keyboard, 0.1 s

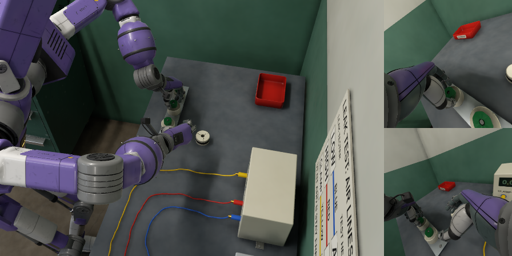R -52 1004 834, -20 64 74, 97 0 26, 57, tips 15 10 124, 24 82 125, 6 83 125, -10 40 66. L -64 1076 1015, 0 100 0, -64 0 -77, 34, tips 14 -22 124, 23 -71 126, 6 -71 125, -10 -42 58. Base. Camera 1937, 0 77 64, 100 0 0

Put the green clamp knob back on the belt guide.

L> f1 q12 z2 middle 1 0 0 ring 0 1 3
